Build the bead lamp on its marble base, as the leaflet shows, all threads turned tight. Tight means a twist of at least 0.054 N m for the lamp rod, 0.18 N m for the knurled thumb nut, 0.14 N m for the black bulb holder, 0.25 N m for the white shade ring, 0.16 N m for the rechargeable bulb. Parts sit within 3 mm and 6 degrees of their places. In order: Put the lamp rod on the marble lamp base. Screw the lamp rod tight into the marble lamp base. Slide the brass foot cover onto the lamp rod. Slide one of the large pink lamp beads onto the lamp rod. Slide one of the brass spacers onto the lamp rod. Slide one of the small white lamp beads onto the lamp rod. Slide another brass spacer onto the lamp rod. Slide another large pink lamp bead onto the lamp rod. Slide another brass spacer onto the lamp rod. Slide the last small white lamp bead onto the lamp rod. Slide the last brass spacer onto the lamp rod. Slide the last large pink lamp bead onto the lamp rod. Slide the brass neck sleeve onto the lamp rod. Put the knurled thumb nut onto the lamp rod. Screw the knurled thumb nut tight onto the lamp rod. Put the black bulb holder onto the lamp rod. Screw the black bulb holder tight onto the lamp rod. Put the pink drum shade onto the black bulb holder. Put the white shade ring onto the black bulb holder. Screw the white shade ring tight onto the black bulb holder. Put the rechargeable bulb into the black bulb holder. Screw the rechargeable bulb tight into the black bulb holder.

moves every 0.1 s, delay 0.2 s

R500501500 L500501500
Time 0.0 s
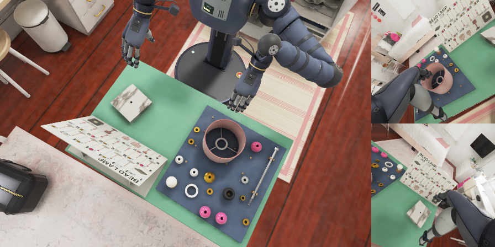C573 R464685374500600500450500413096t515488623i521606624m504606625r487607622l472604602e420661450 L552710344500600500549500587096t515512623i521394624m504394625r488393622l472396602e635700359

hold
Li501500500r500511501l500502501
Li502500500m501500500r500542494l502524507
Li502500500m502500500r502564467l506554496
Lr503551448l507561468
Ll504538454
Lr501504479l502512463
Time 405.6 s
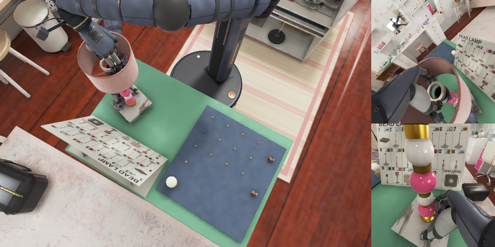C573 R435760359545581463436500423059t516496624i515597625m506543575r490541566l478539559e424687468 L437674356500600500417500556048t515486624i524423625m506422625r490457556l478458551e491615354

hold
Rt490509501i499496502
hold
Rt490510500 L498503499
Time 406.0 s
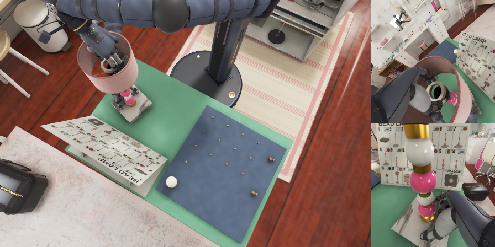C573 R435760360545581463436500423059t516497624i515597625m506543575r490541566l478539559e424687468 L437675357500600500415500553048t515486624i524423625m506422625r490457556l478458551e491616354

L499507499
L500512499
L500514498
L499513498t502479496i498510499m500511497
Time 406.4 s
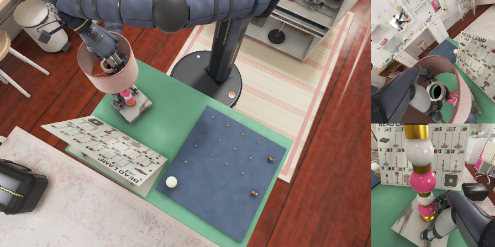C573 R435760360545581463436500423058t516497624i515597626m506543575r490541566l478539559e424688468 L437676357500600500416500554048t515486624i524423625m506422625r490457556l478458551e491616354

L498511498
Rt490510501 L498509499
hold
Rt489511501i498496500
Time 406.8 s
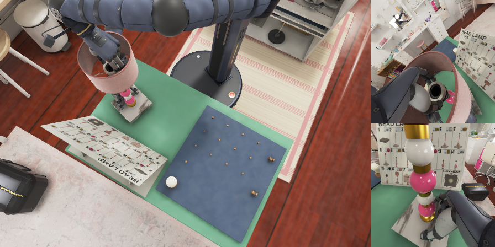C573 R435760360545581463436500423058t516497624i515597626m506543575r490541566l478539559e424688469 L438680357500600500416500554048t516486624i524422625m506422625r490457556l478458551e491619353

hold
hold
Rt490510500 L498505498500522500500e507484499
Rt490509500 L498505498500545500500e515474493
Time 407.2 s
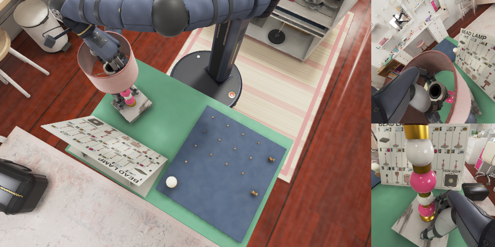C573 R435760360545581463436500423058t516498625i515597625m506543575r490541566l478539559e424687468 L438681357500600499416500554048t516486624i524422625m506422625r490457556l478458551e491619353

Ri499496500 L499505498500554499500e522475485
L499505497501555499500e525484477
Rt490507499 L498505497501555499500
Rt489507499 L498505498500556500500t499479497
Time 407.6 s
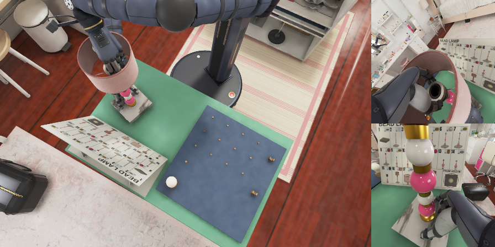C573 R435759360545581463436500423057t516498625i515597625m506543575r490541566l478539559e424687468 L438681357499600499452500588048t517486624i523422625m506423625r490457556l478458551e496611350

Rt489507499 L498505498500556500500e536493470
Rt489507500 L498505498500555500500e539497469
Ri498497501 L498505498500555499500e540503469
Ri499497501 L498505498500555499500e541509469
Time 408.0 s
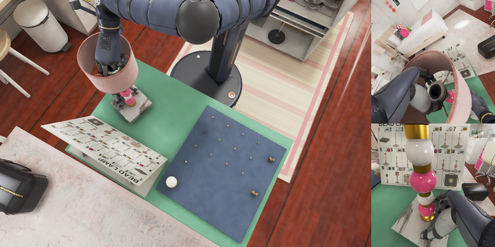C573 R435760360545581463436500423058t516498624i515597625m506543575r490541566l478539559e424687468 L437681357499600500531500595048t517486624i523422625m506423625r490457556l478458551e509607338

Ri499497501 L498505498501553500500e538512473
L499505498501550500500e533513478
L499505498500545501500t499478496
Ri499498501 L498505498500541501500
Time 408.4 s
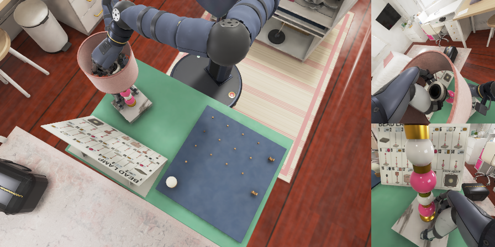C573 R435759360545581463436500423058t516498625i515597625m506543575r490541566l478539559e424688468 L437681357501600500589499545048t516486624i523423625m506423625r490457556l478458551e525610326

Rt489507500 L498505498501538500500
L498504498501537500500e505530489
Ri499499500 L498505498500538500500e498537491
L498505498500539500500e493534495
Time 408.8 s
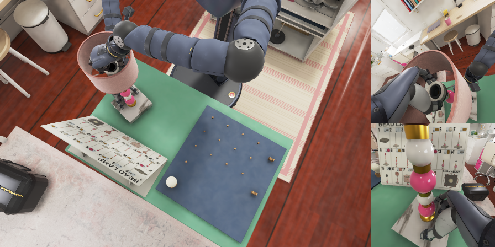C573 R435759360545581463436500423057t516498625i515596626m506543575r490541566l478539559e424688468 L437681357500600500599500485048t516486624i523422625m506423625r490457556l478458551e532617320

Rt489506499 L498505498501541500500e484527501
Ri499500499 L498505498501545499500
L498505498500549499500
L498505498500553500500
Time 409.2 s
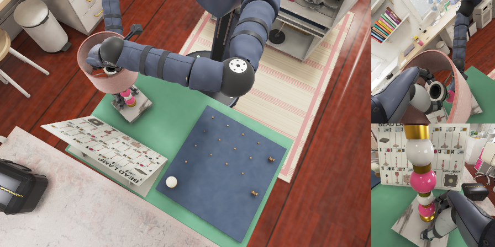C573 R435759360545581463436500423057t516498625i515596626m506543575r490541566l478539559e424688468 L437681357500600499575500434048t516486624i523422625m506423625r490457556l478458551e529631318

L498505498501555500500t498479496e455507526
L498505498501556499500e450501534
L498504498500556499500e451498539
L498505499500556499500e456497542
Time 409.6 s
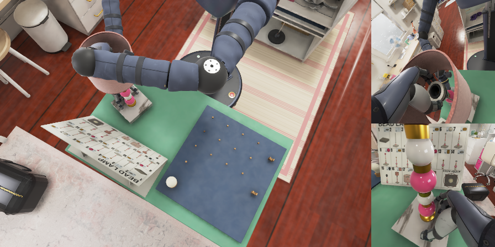C573 R435760360545581463436500423058t516498624i515597625m506543575r490541566l478539559e424688468 L437681357499600500510500401048t516486624i523422625m506423625r490457556l478458551e513638326

Rt490507500 L498505499500550499500e463491540
Ri499500500 L498505499500542499500e475478535
L498504499499536500500e481469531
Rt490508500 L498504498500530500500e486471528
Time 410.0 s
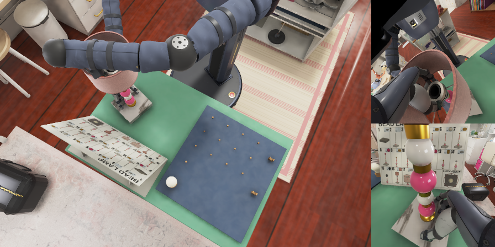C573 R435760360545581463436500423058t516497624i515597625m506543575r490541566l478539559e424687468 L438681357500600500432500427048t515486624i523422625m506422625r490457556l478458551e493634345

Rt490508501 L498504498500518499500e492484519
Rt490508501
Rt490508501
hold
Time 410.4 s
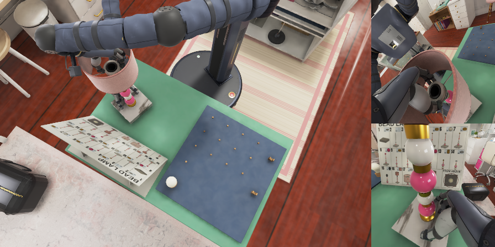C573 R435760360545581463436500423057t516498625i515597625m506543575r490541566l478539559e424687468 L438681357500600500411500455048t515486624i523422625m506422625r490457556l478458551e489626352

Lt500485498i499507499m500507498
Rt490507499 L498502499500500500500t500496500i500502500m500502500
L498501499t500501500i500499500m500499500
Rt489506499 L498500498500499500500t500502500i500498500m500498500
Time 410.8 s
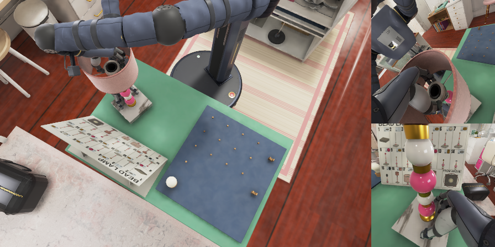C573 R435760360545581463436501423057t516499625i515597625m506543575r490541566l478539559e424687468 L438681357500600500411500455049t515486624i523422625m506422625r490457556l478458551e489626352

Ri499500501 L498500498500494500500t500503500i500497500m500497500
Rt489506500 L498501498501475500500i500497500
Ri499500500 L498502498501455500500m500498500
Rt489505500 L499502496500446500500r500501502l500501501e533507456
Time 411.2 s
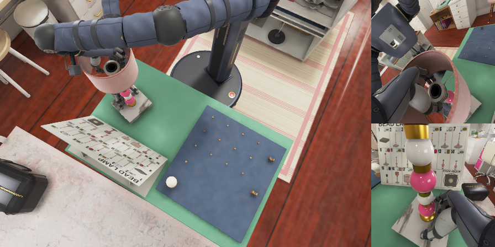C573 R435760360545581463436500423057t516498625i515597626m506543575r490541566l478539559e424687468 L437680357500600499415499448055t515489624i524419625m506419625r490457556l478458551e490626352

L500502497500445500500r500502506l501502505e542506453
L499502497501444501500r500501504l500501503e547504455
Ri499501499 L498501498501444501500t500499500r500503504l501501505
Rt489505499 L498501499501444501500r500502504l501501504
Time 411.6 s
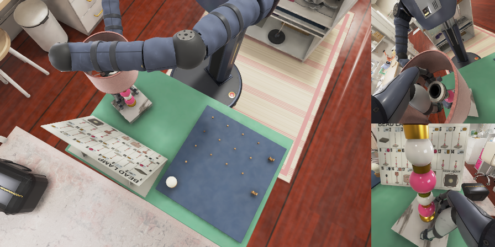C573 R435760360545581463436500423058t516497625i515597626m506543575r490541566l478539559e424688469 L437681357501600499476499403057t515490624i524418625m506418625r490458559l478460554e502628336

L499501499501445501500e547478478
L500501499501447501500l500500502
L499501499501449501500r500500502l500500501e531462498
Ri498500500 L498502499501453501500l500500501
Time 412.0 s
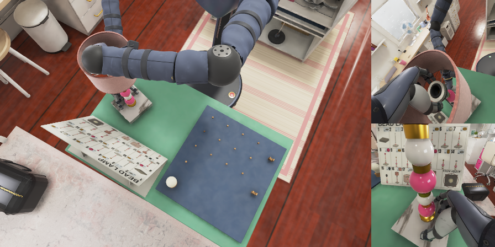C573 R435760360545581463436500423058t516497624i515597625m506543575r490541566l478539559e424687468 L437680356501600499554499416057t515489624i524418625m506418625r490460564l479461558e522624323

L498502499500458501500r500499502e507445522
L498503500500462500500
Rt490506500 L499502499500468500500
L499502498500474500500e487454545
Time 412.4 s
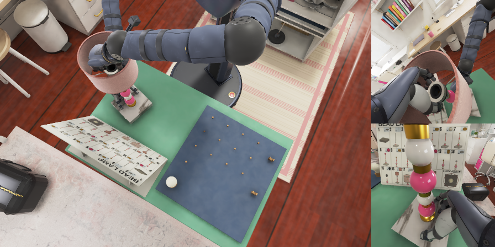C573 R435760360545581463436500423058t516497624i515597625m506543575r490541566l478539559e424687468 L437680357500600500596500473057t515489624i524418625m506418625r490460566l478461560e529599330

L499502498500477500500e490471534
Rt490506500 L499503498500478500500e493484521
Ri499500500 L499502498500476500500e494490516
Rt490507500 L498502498500471500500e492493514
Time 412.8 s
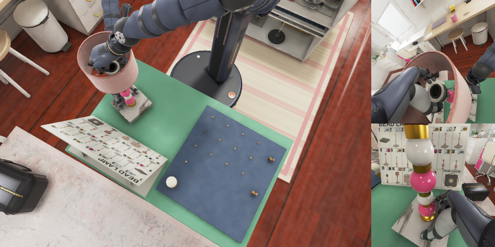C573 R435760360545581463436500423058t516498624i515598625m506543575r490541566l478539559e424687468 L438680357500600500600500505056t515489624i524418625m506418625r490460566l478461560e525587343

L497502499500466500500e490500507
L497503499501462500500e488509499
L498503499501455500500e481518495
Ri499499500 L498503498500448500500e473527494
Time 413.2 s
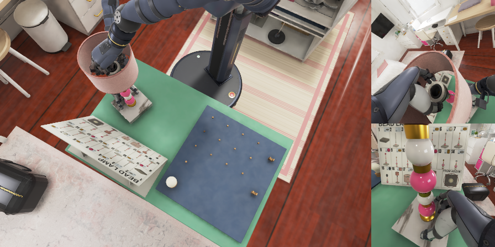C573 R435760360545581463436500423058t516498624i515598625m506543575r490541566l478539559e424687468 L437680357500600500588500547056t515489624i524418625m506418625r490460566l478461560e521585348

L498503499500445500500e468535494
L498504499501444499500e465542496
L499504499501444499500e466535506
L499504498501445499500
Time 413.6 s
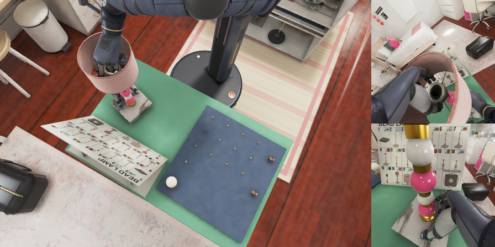C573 R435760360545581463436500423058t516498624i515598625m506543575r490541566l478539559e424687468 L437680357499600500531501595057t515489624i524418625m506418625r490460566l478461560e511596345

Rt490508501 L499503499500445499500
L498503500500445499500
L498504500501445500500e478532510
L498505498501450500500e484535503
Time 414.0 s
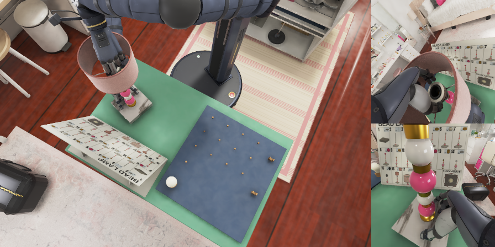C573 R435760360545581463436500423058t516498625i515598625m506543575r490541566l478539559e424687468 L437680357499600499452500588057t515489624i524418625m506418625r490460566l478461560e497608350

Rt489506500 L500505497501470499500
Rt489506499
Ri498499500 L499502499500499500500
Rt489506499
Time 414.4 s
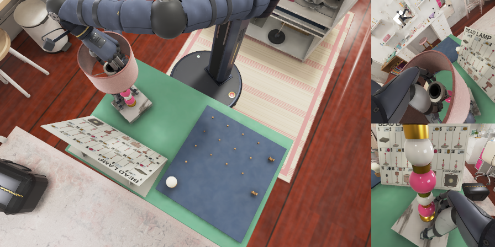C573 R435760360545581463436500423058t517498625i515597625m506543575r490541566l478539559e424687468 L437681357500600500412500547057t515489624i524418625m506418625r490460566l478461560e490620353

L498503498
Rt489505500
hold
Rt489505500 L499503498
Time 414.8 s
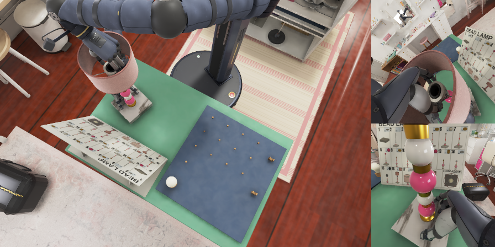C573 R435760360545581463436500423058t516497625i515597625m506543575r490541566l478539559e424687468 L437681357500600500412500547057t515489624i524418625m506418625r490460566l478461560e490620353

hold
Rt489504499 L498503498
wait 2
Rt489504499 Lt500499500i500501500m500501500
Lt500495500i500505500m500505500
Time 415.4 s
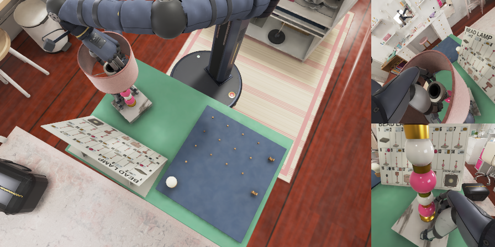C573 R435760360545581463436500423058t516497625i515597625m506543575r490541566l478539559e424687468 L437681357500600500412500547057t515489624i524418625m506418625r490460566l478461560e490621353

L499502499500501500500
Rt489503500i498499501 Lt500495500i500505500m500501500
L499502499i500502500m500501500
Rt489504500 L499502499501501500500t500489499i499505499m500505499r500500498l501500498
L499502499501505500500t501481497i499509499m500509498r500500497
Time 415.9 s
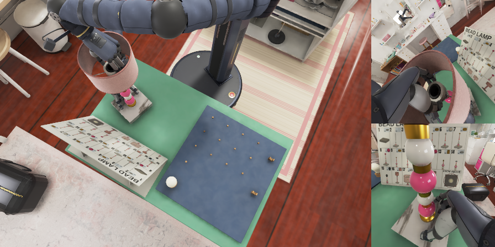C573 R435760360545581463436500423058t516497624i515597626m506543575r490541566l478539559e424688468 L437681357500600499412500548051t515487624i524421626m506420625r490460566l478461560e490620353

Ri499501499 L499503499500523500500t501480497i499510499m500510498l501500497e507495492
Ri499501498 L499502499500543500500t501479496i499511498m500511497r500500497
Rt489503499 L499502498500553500500r500500497l501500497
L499502498500555500500t500479496
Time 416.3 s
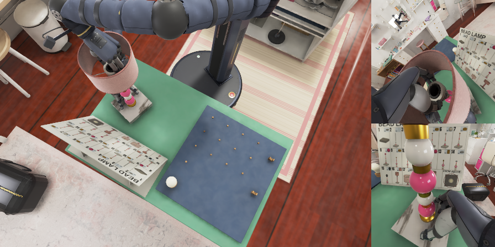C573 R435760360545581463436500423058t516497625i515596627m506543575r490541566l478539559e424687468 L437681357500600500420500560049t516485624i524421625m506421625r490460564l479461557e491620352

Ri499501498 L499502499500555500500i499511499m500510498r500500497l500500498e527481478
Ri499500499 L499502499500555500500l500500498
L499502499500555500500
L499502498500555500500r500499497l500499498e538496471
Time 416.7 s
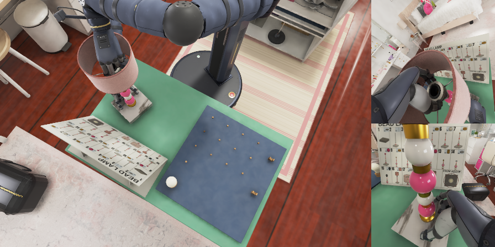C573 R435760360545581463436500423059t516497624i515598624m506543575r490541566l478539559e424687468 L437681357500600500488500599048t516485624i524422625m506421625r490460561l479461555e501613343

Ri499499501 L499503498500555500500
L499503499500554500500e542506471
L499503498501552500500
Rt489504500i499499501 L499503498501550500500t499480496r500499499l500499499
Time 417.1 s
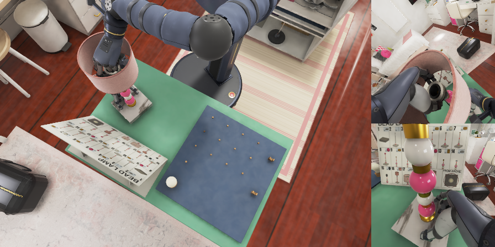C573 R435760360545581463436501423059t516497624i515598624m506543575r490541566l478539559e424687468 L437681357500600500564500577048t516485624i524422625m506421625r490459558l479460552e517612330

L499503498501546500500e526513484
L498502498501540500500
L498503497501537500500r499498499
Rt489504499 L498502498501536500500
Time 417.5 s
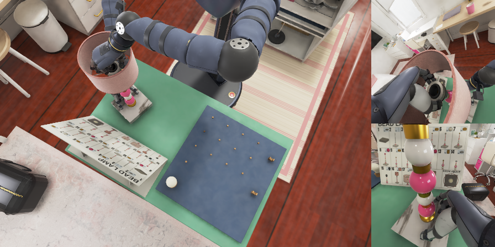C573 R435760360545581463436500423059t516497625i515597625m506543575r490541566l478539559e424688468 L438681357500600499599500513048t515485624i524421626m506421625r490459557l478459551e530617321

L498503498501536500500
Rt489503499 L498503497501537500500
L498503497500541499500
L498503498500545499500
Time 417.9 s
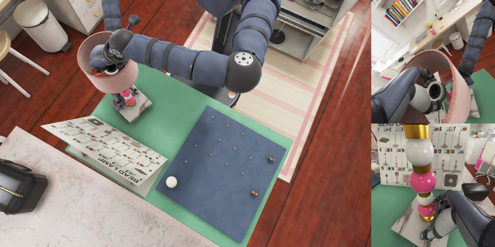C573 R435760360545581463436500423059t516497624i515597626m506543575r490541566l478539559e424687468 L438681357500600500592500460048t515485624i524422626m506421625r490457556l478459551e532626318

L498503498500549499500
L498503498500553500500e460512519
L498503498500555499500
Rt489504500 L498503498500555499500
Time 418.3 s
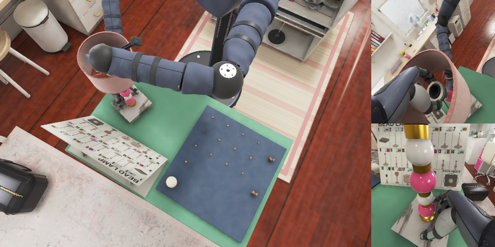C573 R435760360545581463436500423059t516497624i515597626m506543575r490541566l478539559e424688468 L438682357500600500540500408048t515485624i524422626m506421625r490457556l478459551e519638322

L498503499500556499500e449496539
L498503499499556499500
L498503499499551499500e461489541
Rt489504499 L498503500499542499500e471476536
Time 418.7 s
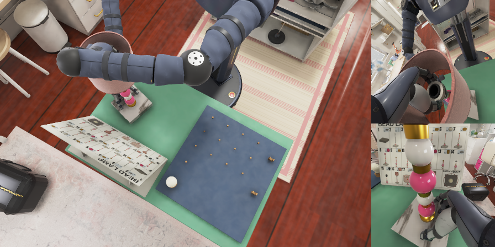C573 R435760360545581463436500423059t516497625i515597626m506543575r490541566l478539559e424688468 L438682357499600501470500404048t515485624i524422626m506421625r490457556l478459551e504639333

L498503500498535499500e479467533
Rt489503499 L498502499498530499500e484470531
L498502498499518499500
hold
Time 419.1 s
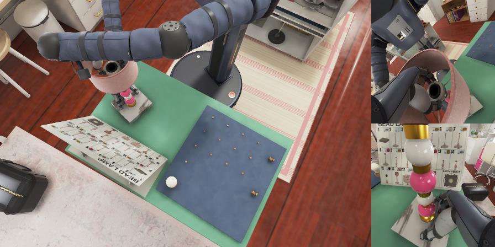C573 R435760360545581463436500423059t516497624i515597626m506543575r490541566l478539559e424688468 L438682357499600501419500441048t515485624i524422626m506421625r490457556l478459551e492630347

hold
hold
Rt489504500
hold
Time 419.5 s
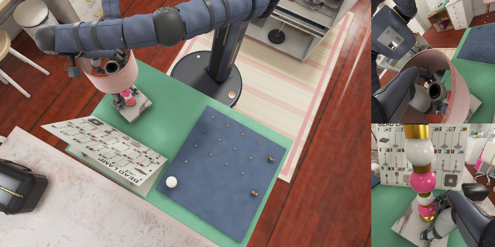C573 R435760360545581463436500423059t516497624i515597626m506543575r490541566l478539559e424688468 L438682357500600500411500455048t515485624i524422626m506421625r490457556l478459551e489627352

L498502499
Rt489504499
hold
hold
Rt489503499
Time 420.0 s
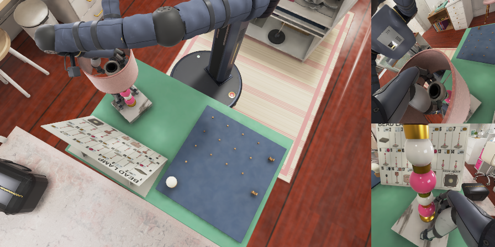C573 R435760360545581463436500423058t516497625i515597626m506543575r490541566l478539559e424688468 L437682357500600500411500455048t515485624i524422626m506421625r490457556l478459551e489627352

Lt501480497
Rt489504500 L498501499t500491499i499505499m500505499
L498500499t500501500i500499500m500499500e500493503
Rt489505500i499499499 L498499499500499500500t500502500i500498500m500498500
Lt500503500i500497500m500497500
L499501499500485500500t500503500i500497500m500497500
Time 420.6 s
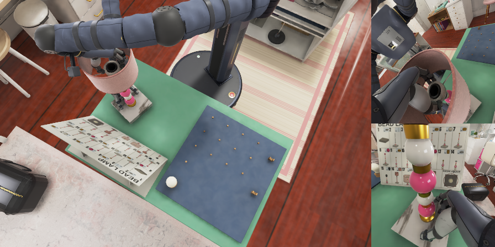C573 R435760360545581463436500423059t516497624i515597626m506543575r490541566l478539559e424688468 L437682357500600500411500455050t515486624i524421625m506420625r490457556l478459551e489626353

L499502498500464500500i500498500m500498500e517504474
L499502497501450500500r500501502l500501502e528506461
Ri498498501 L500502497501445500500r500502506l501502505e538507454
L500502498501444500500r500501504l500501504
